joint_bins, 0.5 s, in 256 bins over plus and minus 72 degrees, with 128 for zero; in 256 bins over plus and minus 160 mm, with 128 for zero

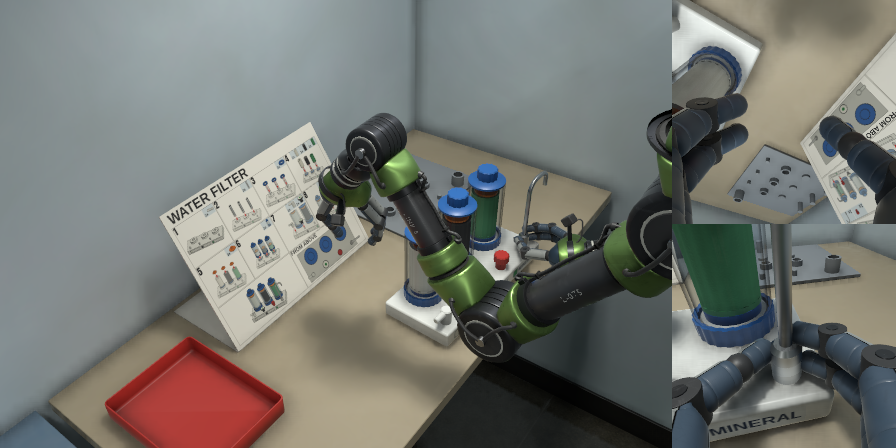R joints -23 -35 124 38 -13 57, 452 -126 860, 96 -16 -22, -16 -99 5, 12, tips 0 -15 144, 12 12 145, -12 17 145. L joints 3 31 113 -5 -105 -156, 611 228 1014, 4 -21 -98, 90 43 -6, 49, tips 0 34 146, 12 -33 146, -12 -32 147. Torso joints 546. Base. Camera -61 941 1774, 57 -56 -60, -73 -68 -6

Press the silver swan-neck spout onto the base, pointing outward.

128 128 129 126 128 130 0 128 116 134 128 136 132 128 137 131 128 128 129 128 128 128 101 128 128 128 128 128 128 128 128 128 128 128 128 128
